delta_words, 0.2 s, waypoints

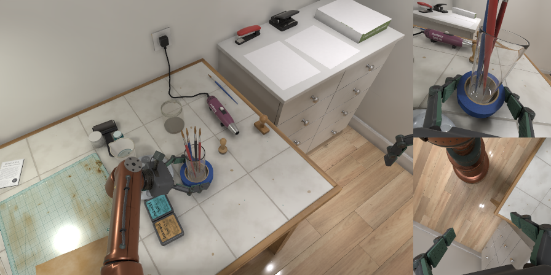R 479 560 331, 0 100 0, -98 0 20, 138. L -50 828 478, 76 50 41, 48 0 -88, 108. Camera 1617, -2 80 60, 100 2 0

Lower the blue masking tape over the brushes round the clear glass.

R right 0 L down 9 tipleft 1 close 9
